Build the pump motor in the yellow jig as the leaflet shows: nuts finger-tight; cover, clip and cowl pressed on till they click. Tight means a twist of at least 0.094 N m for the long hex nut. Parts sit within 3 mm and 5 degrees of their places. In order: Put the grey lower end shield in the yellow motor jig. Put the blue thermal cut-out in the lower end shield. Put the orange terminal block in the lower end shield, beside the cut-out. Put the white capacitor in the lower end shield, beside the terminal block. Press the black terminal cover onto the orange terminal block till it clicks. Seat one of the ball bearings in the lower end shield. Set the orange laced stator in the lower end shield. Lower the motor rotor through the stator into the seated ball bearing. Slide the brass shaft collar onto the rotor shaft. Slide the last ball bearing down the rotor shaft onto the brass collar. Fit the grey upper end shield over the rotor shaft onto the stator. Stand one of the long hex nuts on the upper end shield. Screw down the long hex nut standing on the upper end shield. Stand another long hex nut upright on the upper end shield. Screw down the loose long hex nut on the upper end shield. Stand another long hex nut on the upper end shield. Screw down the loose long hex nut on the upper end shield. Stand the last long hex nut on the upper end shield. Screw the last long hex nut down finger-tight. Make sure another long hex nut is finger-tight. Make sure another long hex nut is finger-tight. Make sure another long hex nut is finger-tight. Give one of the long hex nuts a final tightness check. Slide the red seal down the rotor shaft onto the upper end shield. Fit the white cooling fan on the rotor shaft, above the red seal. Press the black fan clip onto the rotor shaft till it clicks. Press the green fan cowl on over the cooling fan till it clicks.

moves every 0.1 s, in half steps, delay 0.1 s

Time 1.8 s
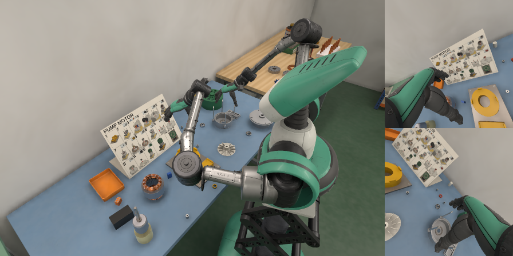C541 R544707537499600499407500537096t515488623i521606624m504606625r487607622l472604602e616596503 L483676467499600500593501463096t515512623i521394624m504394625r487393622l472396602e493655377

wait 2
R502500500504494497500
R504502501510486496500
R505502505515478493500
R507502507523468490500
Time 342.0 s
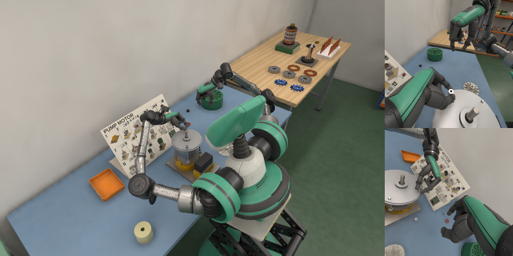C541 R512692517500600500402500519020t515522624i515571625m507543574r490540566l478539560e598699533 L486711491566573483471504404002t516465624i516441626m507455564r490457557l478459551e443711400

L502508498i501509497
L500498500t500491497i501510496r500500499
Lt500491497i501512496m500500499
hold
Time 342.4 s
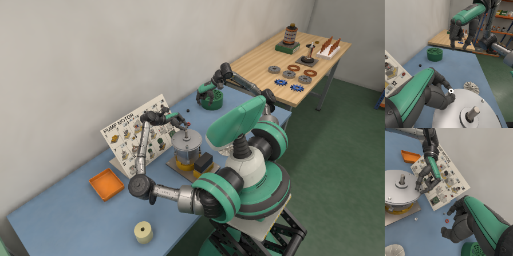C541 R512692517500600500402500519020t515522624i515571625m507543574r490540566l478539560e598699533 L486711491566573483471504404002t516465624i516441625m507455564r490457556l478459551e443712400

Li502511496
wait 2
Lt500493498i501508498
Lt500498500i500502500
Lt500501500i500499500
Lt500501500i500499500
Lt500502500i500498500
Lt500503500i500498500
Lt500506500i499493500m500500502r500501502l500500501
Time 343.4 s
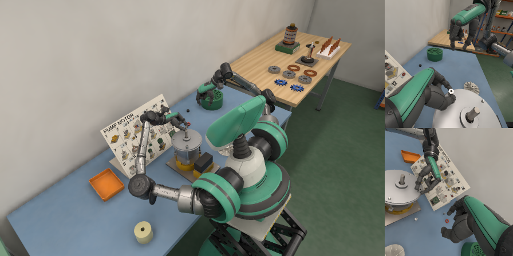C541 R512692517500600500402500519020t515522624i515571625m507543574r490540566l478539560e598699533 L486711491566573483471504404005t516467624i516439626m507455563r490457556l478459551e443712400

Lm500501505r500503503l501501504
Lm500503506r500502506l501501503
Lt500502500m499500505r500500504l501502505
Lm499499504r500500503l500500503
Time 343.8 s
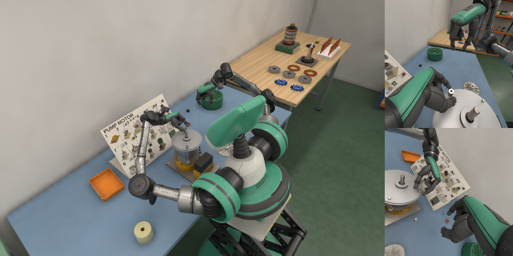C541 R512692517500600500402500519020t515522624i515571625m507543574r490540566l478539560e598699533 L486711491566573483471504404013t516472624i515433626m507457568r490459560l478460554e443712400

Lt499501500m500499504r500500502l500500503
Lm500500502r500500502l500500502
Lm500500502r500500502
Lm500500502r500500502l500500502
Lr500500502
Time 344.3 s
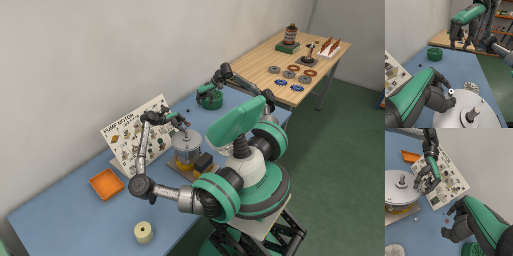C541 R512692517500600500402500519020t515522624i515571625m507543574r490540566l478539560e598699533 L486711491566573483471504404014t515473624i515432626m506456573r490459565l478460559e443712400

L500498500m500500502l501500501
L494490501r500501501
L490482502
L486476502
L486472502
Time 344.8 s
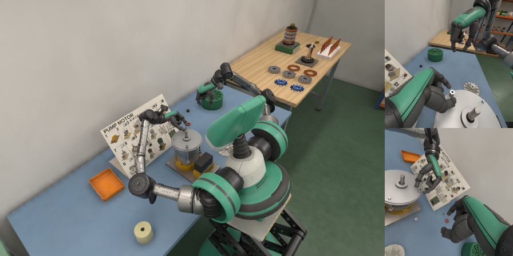C541 R512692517500600500402500519020t515522624i515571625m507543574r490540566l478539560e598699533 L484709492566573483471504404014t515473624i515432626m506456574r490460566l479460559e443711400

L486470504
L488472504
L494482501
hold
